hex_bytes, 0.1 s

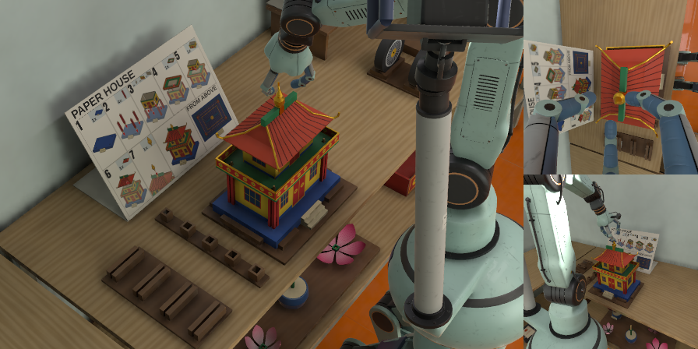R 39 1016 1239, -14 92 36, 34 38 -86, 45, tips 0 -31 147, 26 15 147, -26 15 147. Base. Camera 1394, 0 72 69, 100 0 0

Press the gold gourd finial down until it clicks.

7FB7FD7ED82F7F5803AED800800800800800800800800800800800800
